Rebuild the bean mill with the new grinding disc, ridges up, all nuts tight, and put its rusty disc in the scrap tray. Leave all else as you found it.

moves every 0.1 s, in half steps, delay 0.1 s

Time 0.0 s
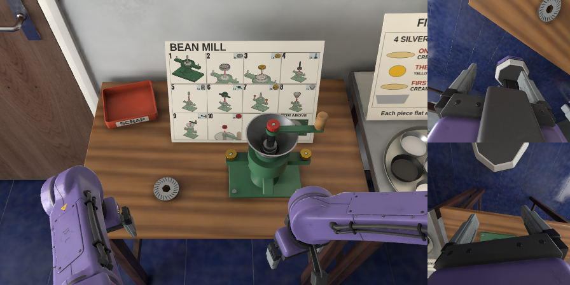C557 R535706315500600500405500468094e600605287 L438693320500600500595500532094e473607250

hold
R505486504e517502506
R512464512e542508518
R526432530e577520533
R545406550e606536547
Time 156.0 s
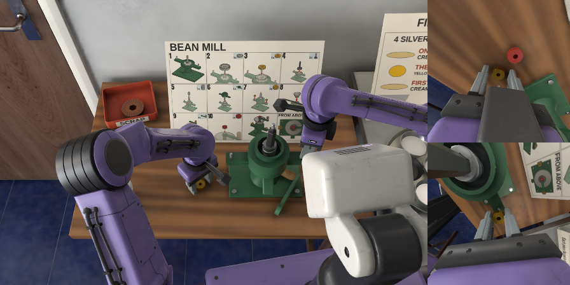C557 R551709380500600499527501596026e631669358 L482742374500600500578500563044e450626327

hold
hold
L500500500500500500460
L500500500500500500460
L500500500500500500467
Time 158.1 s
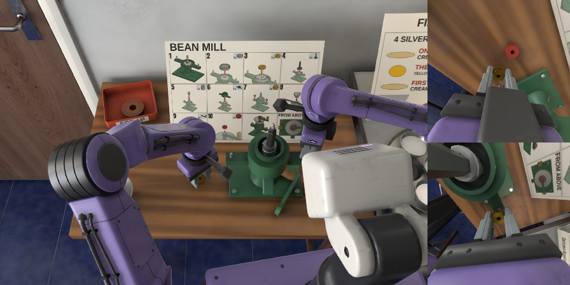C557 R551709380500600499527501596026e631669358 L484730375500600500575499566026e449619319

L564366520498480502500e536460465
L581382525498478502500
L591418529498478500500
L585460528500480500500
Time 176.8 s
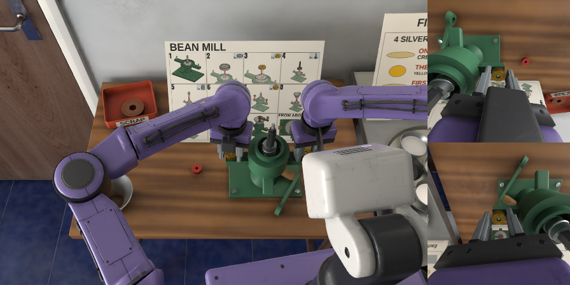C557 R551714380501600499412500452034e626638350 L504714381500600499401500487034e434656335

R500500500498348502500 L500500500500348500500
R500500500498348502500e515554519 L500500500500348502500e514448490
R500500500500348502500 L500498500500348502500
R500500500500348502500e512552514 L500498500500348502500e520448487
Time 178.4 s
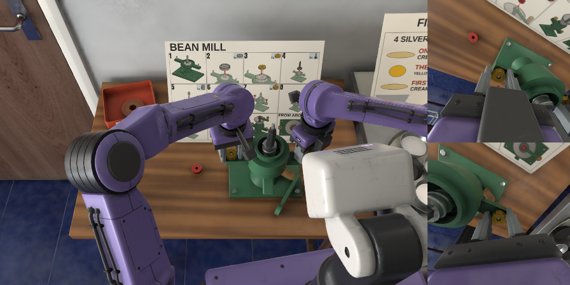C557 R551714380501600499567500575034e631669358 L504714381500600500589501545034e458619323

R500500498500448500500 L500498500500448500500
R500500500500544500500 L500500500500544500500e476514508
R500500500500616498500 L500500500500616500500
R500500500500644498500e505458495 L500500500500644500500e431546526
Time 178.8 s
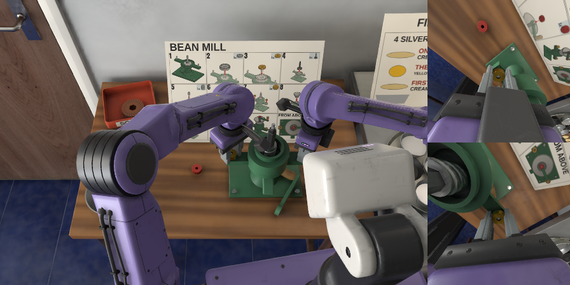C557 R551714380501600499566500575026e631669358 L504714381500600500589501546027e458619323

R500500500502652498500 L500500500500652500500
R500500500502652498500e501458494 L500500500498654500500
R500500500503652496500 L498500500498652500500
R500500500501652496500e497458493 L498500500498652498500e446558524
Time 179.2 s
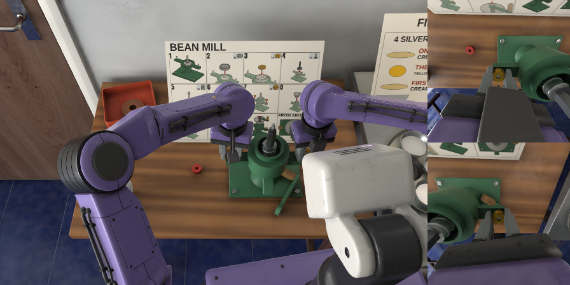C557 R551714380500600499600500496026e632662357 L504714381499600500591501459027e448627328

R500500500501654496500 L498500500498652498500
R500500498501654496500e493456493 L498500500498652498500e454562519
R500500498501652496500 L498500500498652498500
R500500498499652496500e491456491 L498500500498652498500e465562517
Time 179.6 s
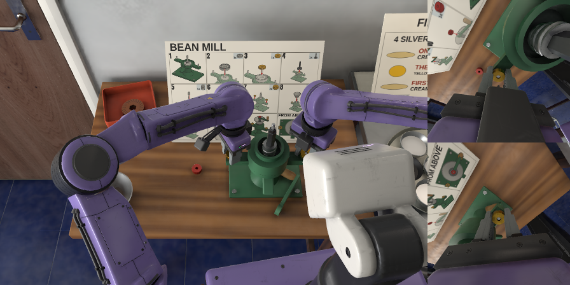C557 R551714380500600500559500419026e631654355 L504714381500600500525500403027e441637331

R500500498499652496500 L498500500498652500500
R500500498499652496500e487454490 L498500500500652500500e473560516
R500500498499652496500 L498500500500652500500
R500500498500652498500e486454488 L498500500498652498500e480558513
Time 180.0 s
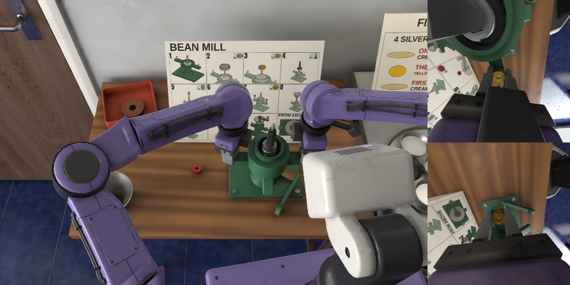C557 R551714380501600499474499404026e629646354 L504714381499600500440499420026e436647333

R500500498500652498500 L498500500498652498500
R500500498500652498500e480452483 L498500500498652500500e486556510
R500500498501652496500 L498500502500652500500
R500500498501654496500e473448480 L498500502500652500500e493556509
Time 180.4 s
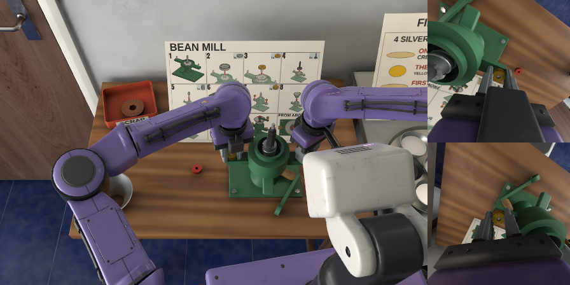C557 R551714380500600499408500460026e626638351 L504714381499600499400499497026e434656335

R500500498501654496500 L498500502500652498500
R500500498501652496500e467446477 L498500500500652498500e495556507
R500500498501652496500 L498500500500652498500
R500500498501644496500e458446473 L498500500500644498500e501554506
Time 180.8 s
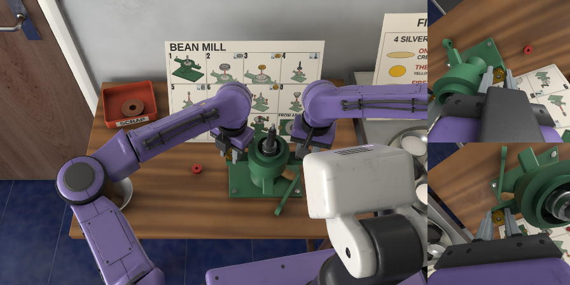C557 R551714380500600499412500547026e621628346 L504715381499600500435500576026e433665337

R500500498501602496500 L500500500500602500500
R500500498501554496500 L500500500500556500500
hold
hold
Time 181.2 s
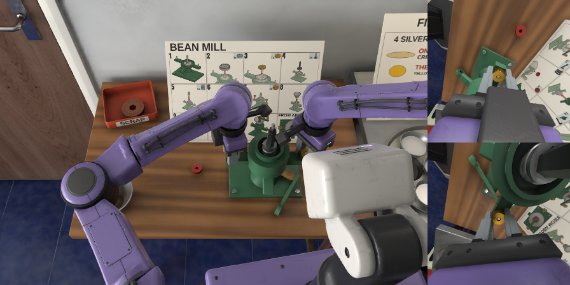C557 R551714380500600500442501581026e617623344 L504715381500600500476500597026e433670337

hold
hold
R500500498498450500510 L498500500500448500510
R500500498498400500508e531540523 L498498500500398500508e499464496
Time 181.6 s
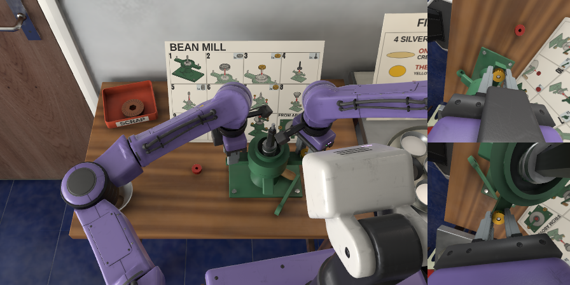C557 R551715380501600499438501578036e618624344 L504715381500600500471500596036e433669337

R500498500498360502500 L500498500500360500500
R502500502498350502500e540562531 L502498500500350500500e503448494
R502500502500348502500 L502500500500348500500
R500500500500348502500e530558525 L500500498500348500500e507448493
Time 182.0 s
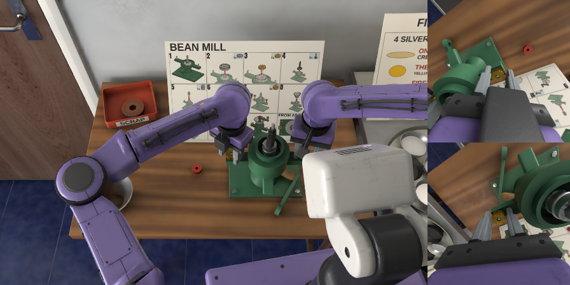C557 R552714380501600499400501506034e624633349 L504714381500600500409500542034e433660336

R500498500500348502500 L500500498500348500500
R500500500498348502500e523556522 L500500498500348502500e509450491
R500500500500348502500 L500498500500348502500
R500502500500348502500e515554519 L500498500500348500500e516448490
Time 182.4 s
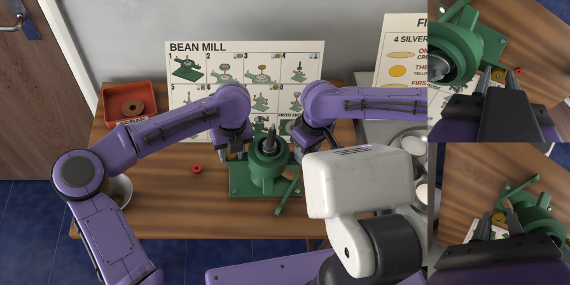C557 R551714380501600499433499425034e628642352 L504715381499600499411499455034e435651334

R500500500500348502500 L500498500500348500500
R500500500500348500500e510550516 L500500500500348500500e520448487
R500500500500348502500 L500500500500348502500
R500500500500348502500e508548513 L500500500500348502500e527448486
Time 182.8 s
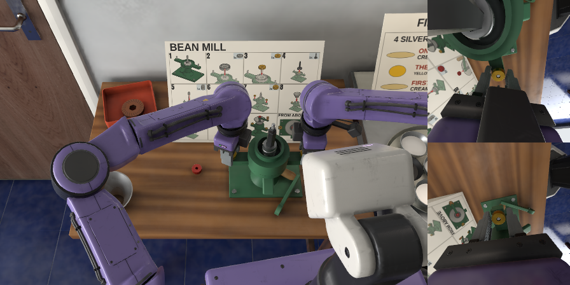C557 R551714380501600499517499401034e630651355 L504715381500600499479499402034e438642332

R500500500498348502500 L500498500500348502500
R500500500500348502500e504546511 L500498500502348502500e533446483
R500500500500348502500 L500498500502348502500
R500500500500348502500e503548509 L500500500500348500500e542446480
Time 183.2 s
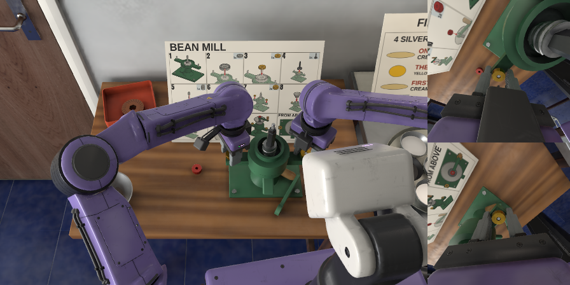C557 R551714380501600499588499452034e631658356 L504714381499600499564500423034e444632329

R500500500500348502500 L500500500500348500500e546448479
R500500500500348502500 L500500500500348500500
R500500500500348502500 L498498500500348502500e556450477
R500500500500348502500e497542506 L500498500502348502500
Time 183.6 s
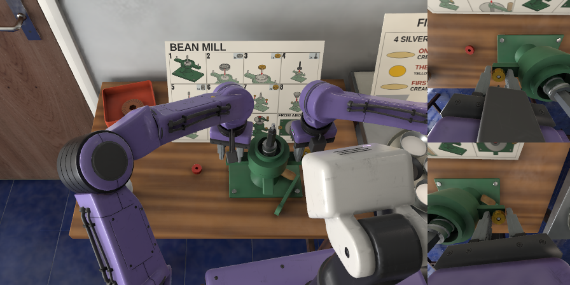C557 R551714380501600499592500538034e631666358 L504715381500600499600500502034e453623326

R500500498500348502500 L500498500502348502500
R500502500498364502466e497544506 L500500500502364500466
R500500500500448500500 L500498500500446500500
R500500500500544500500 L498500500500544500500e474514508
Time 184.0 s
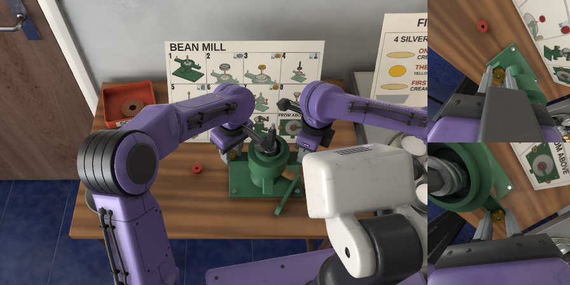C557 R552714380501600499541501591026e631672358 L504714381499600499572501570026e463617322

R500500500500616498500 L498500500500616498500
R500500500500644498500e503460496 L498500500498646498500e429546527
R500500500500652498500 L498500500498652498500
R500500500503654496500e501460494 L498500500498654498500e435554526
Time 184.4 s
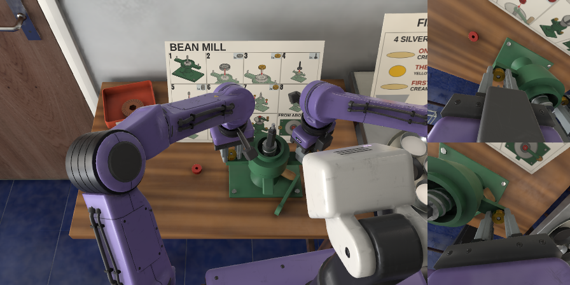C557 R551714380500600499592501540026e632666358 L504715381499600499600501503026e453623326

R500502500501654496500 L498500500498652498500
R500502500501654496500 L498500500498652498500e446560524
R502502500501652496500 L498500500498652498500
R502502500501652496500e493456493 L498500500498652498500e454562519
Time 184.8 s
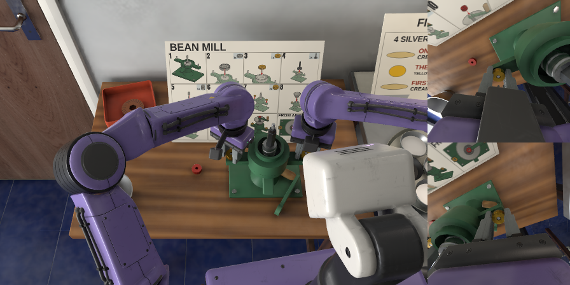C557 R551714380500600499588500453026e632658356 L504715381499600500565500424026e444632329

R502502500501652496500 L498500500498652498500
R502502500501652496500e491458493 L498500500498652500500e465562517
R502502500499652496500 L498500500498652500500
R502502500499654496500e489456490 L498500500498652500500
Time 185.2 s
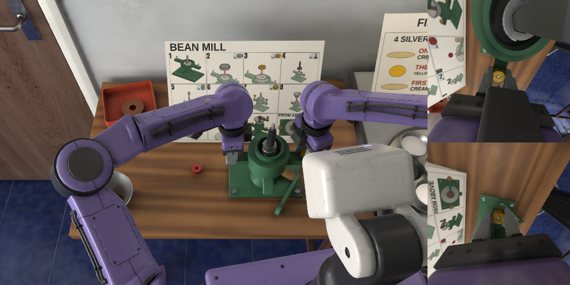C557 R551714380500600499518499402026e630651355 L504715381499600500481500402026e438642332

R502502498498654498500 L498500500498652500500
R502502498500652498500e486454486 L498500500498652500500e480558513
R502502498500652498500 L498500500498654500500
R502502498500652498500e480450483 L498500500498654500500e486560512
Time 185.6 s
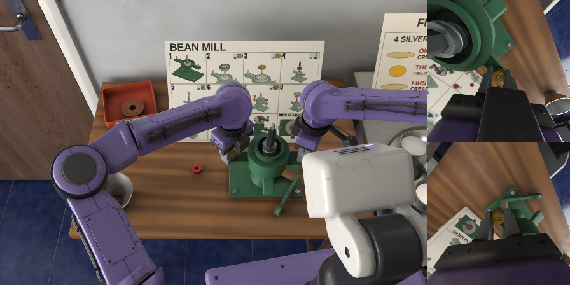C557 R551714380500600499434499425026e628643352 L504715381499600500411499454026e435651334

R502502498501652496500e477448482 L498500500498652500500
R502502498499652496500 L498500500498652500500
R500502498499652496500e469446479 L498500500498652500500e495554507
R500500498501644496500 L498500500498644498500
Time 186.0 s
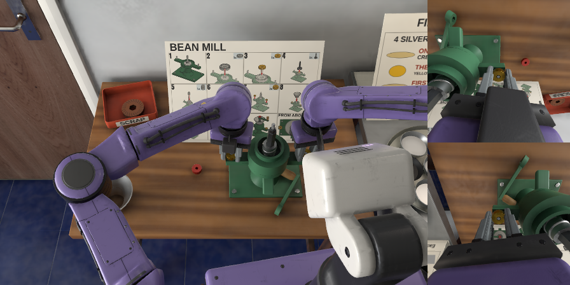C557 R551715380500600499400500504026e624634349 L504715381499600500409499541026e433661336

R500500498501604496500 L498500500498602498500
R500500498500556498500 L498500500498554498500
hold
L498500500500506500500
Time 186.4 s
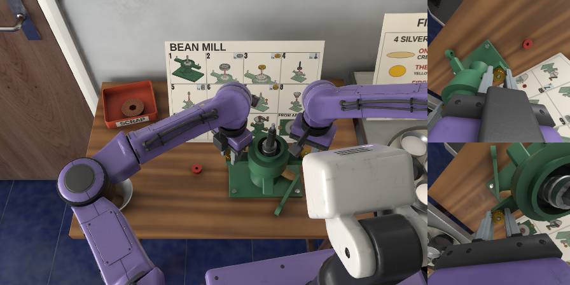C557 R551715380500600499412500547026e621628346 L504715381500600500435500576026e433665337

hold
hold
R500500498500552498500e487484494 L498500500500550500500e501522504
R500500498500592498500 L498500500500592500500
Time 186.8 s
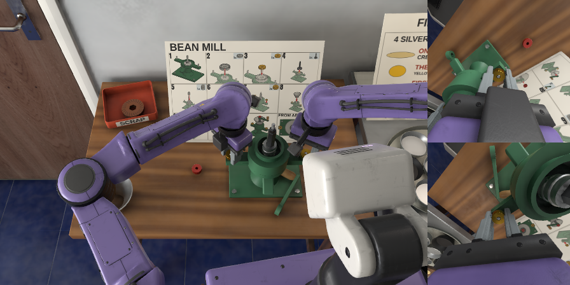C557 R551715380500600499415500552026e621628346 L504715381500600500440500580026e433666337

R500500498500590498500 L498500500500590500500
R500500500500554498517 L498500500500554500517
hold
L502500500
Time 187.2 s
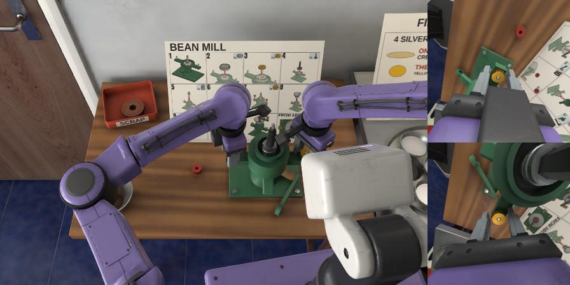C557 R551715380501600499441501581044e617623344 L503715381500600500474500597043e433669337

L502500500
R500496498 L502496500
R500480498e507500495 L500482500
R502458500e512494488 L498464500
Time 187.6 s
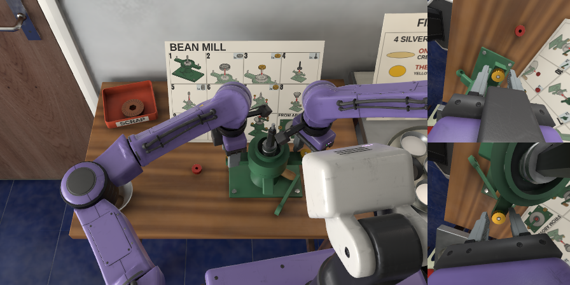C557 R551714380501600499442501581044e617623343 L504714381500600500475500597043e433669337

R516424503500504500500e523486471 L492452499500488498500
R535400508500508500500e535478455 L481448495499470496500
R567388513500514500500e554482442 L453460491497436493500
R592392521500518500500e565490437 L428474485496404489500
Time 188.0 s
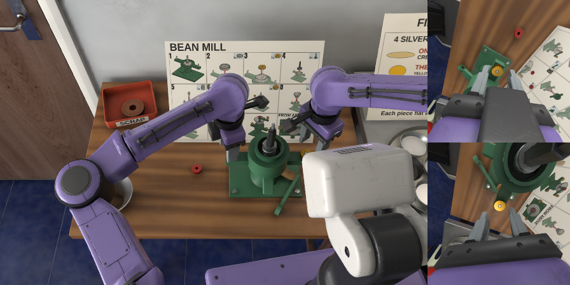C557 R557699381500600500445501584044e623620337 L500706380502600499460501592043e430664335

R601410526500520500500e561500447 L409488484494382489500
R592434531500518498500 L406496481492374487491
R565472526498512498500 L404502483488374488500e430494420
R537504522498508498500 L402506482486372488500e434500417
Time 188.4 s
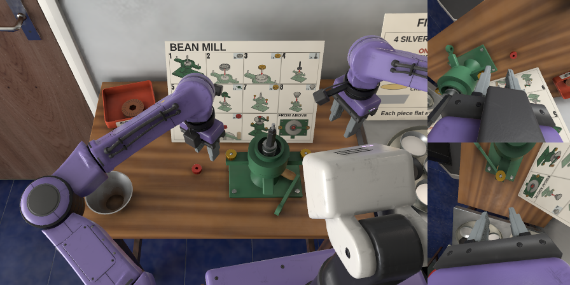C557 R572687386500600500454500589044e632621329 L485705377510600499410509543034e418660322

R516516513 L402508482482372487500e442504418
R505512507 L402510480480374487500e448506417
L404510481478374486500
L404510481474374488500
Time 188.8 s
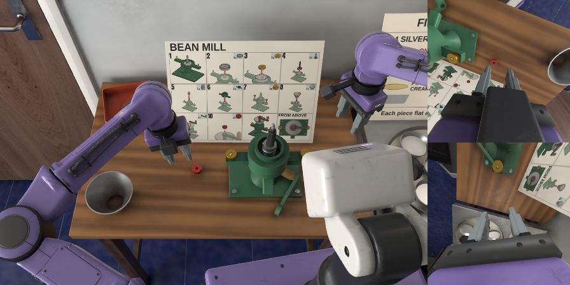C557 R574689388501600499455501589044e633621330 L468706374519598499406518469034e408661308

L404510483472374487500
L402514482468376487500
L402516480466378486500
L402516480463378488500
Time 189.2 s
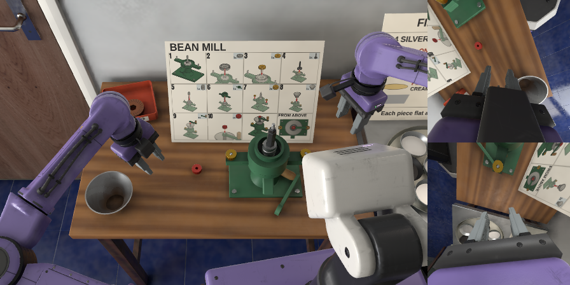C557 R574689388501600499455501590044e633621330 L451708371528596499454512412034e403663295

L404516481461378488500
L404518481457378487500
L404520481456380487500
L404520481452382486500
